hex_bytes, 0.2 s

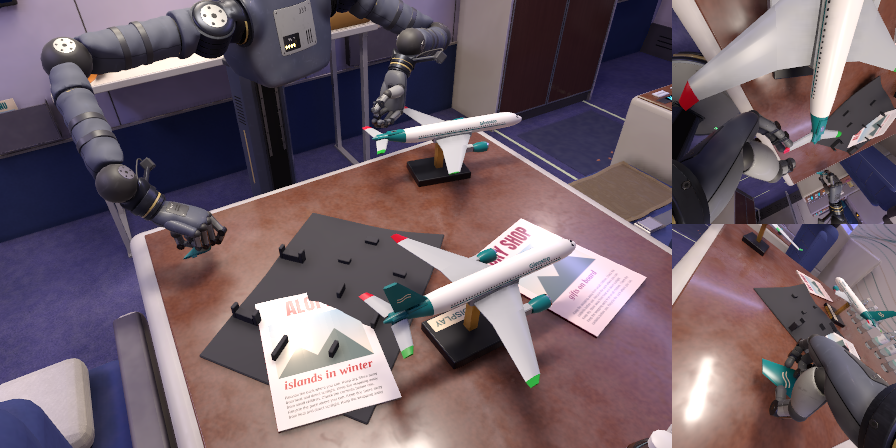R -324 677 791, 9 100 2, 100 -9 -1, 19, tips 17 22 106, 17 67 107, 7 44 68, -10 41 60, -21 41 54. L 68 565 1134, -63 9 -77, -14 -99 0, 15, tips 14 -32 125, 24 -62 126, 6 -62 125, -10 -40 66, -21 -39 60. Base. Camera 1444, -4 62 78, 100 7 0

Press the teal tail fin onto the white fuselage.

8789BB77270384692DD3480080080080080080080080080080080080080080080089A94E83A7E480D9A8D6D800800800800800800800800800800800800800800800800800800
